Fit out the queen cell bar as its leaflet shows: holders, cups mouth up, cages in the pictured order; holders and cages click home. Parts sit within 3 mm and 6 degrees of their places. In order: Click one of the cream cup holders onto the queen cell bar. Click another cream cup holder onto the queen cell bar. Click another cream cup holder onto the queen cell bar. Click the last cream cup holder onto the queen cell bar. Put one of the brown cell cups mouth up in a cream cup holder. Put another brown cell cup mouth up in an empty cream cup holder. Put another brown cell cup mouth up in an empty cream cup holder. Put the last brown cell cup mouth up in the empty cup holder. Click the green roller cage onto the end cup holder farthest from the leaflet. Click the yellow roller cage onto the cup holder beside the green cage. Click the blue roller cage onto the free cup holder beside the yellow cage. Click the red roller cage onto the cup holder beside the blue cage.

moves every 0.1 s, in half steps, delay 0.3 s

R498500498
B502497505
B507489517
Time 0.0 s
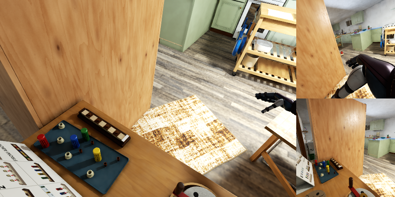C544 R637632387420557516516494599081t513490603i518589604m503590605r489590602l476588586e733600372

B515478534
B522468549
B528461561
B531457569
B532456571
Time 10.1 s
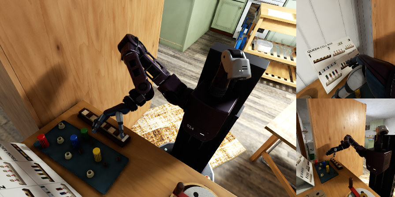C544 R475632338486557419401494513081t513490603i518589604m503590605r489590602l476588586e487599434

B491496526
B486493543
B481491557
B479490564
B479490566
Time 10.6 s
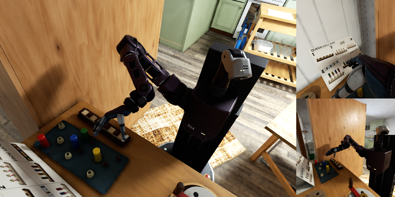C544 R478632335490557419400494508081t513490603i518589604m503590605r489590602l476588586e486600432

B481490561
B484492550
B489495533
B495498515
hold
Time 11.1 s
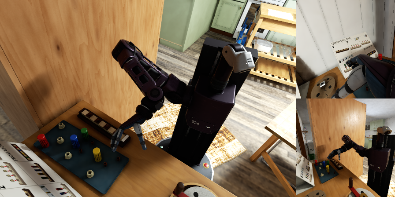C544 R496632324508557418401494486081t513490603i518589604m503590605r489590602l476588586e482600420

hold
hold
hold
hold
hold
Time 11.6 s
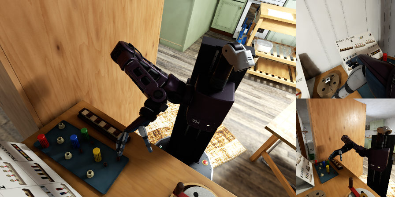C544 R499632322512557419402494482081t513490603i518589604m503590605r489590602l476588586e482600417

hold
R502496500
R502488500e498490502
R502476500e498478500
R502466500e498466500
R502460500e498460500
R502452500e500454500
R502444498e500450502
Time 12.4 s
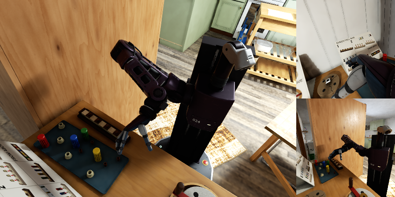C544 R499629322511557419402494482081t513490603i518589604m503590605r489590602l476588586e482598417

R502438498e502448504
R504442500e502450504
R504450500e500454502
R502452500e500456502
R502456500e498458502
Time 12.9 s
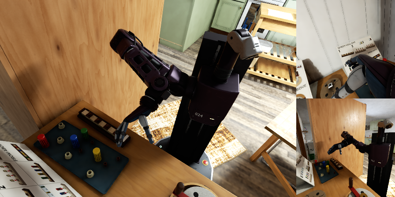C544 R499617322512557419402494482081t513490603i518589604m503590605r489590602l476588586e482586417

R502454500e498458502
R502456500e498458500
R502454498e498456500
R502456500e498456500
R504452500e498454500
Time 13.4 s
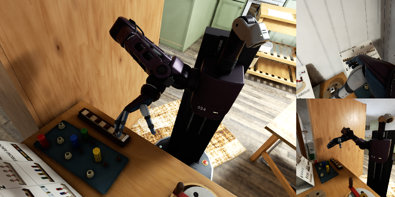C544 R499605322512557419402494482081t513490603i518589604m503590605r489590602l476588586e482574418

R504452500e500454502
R502452498e500456502
R502458500e498460502
R502456500e498458502
R502454500e498456502
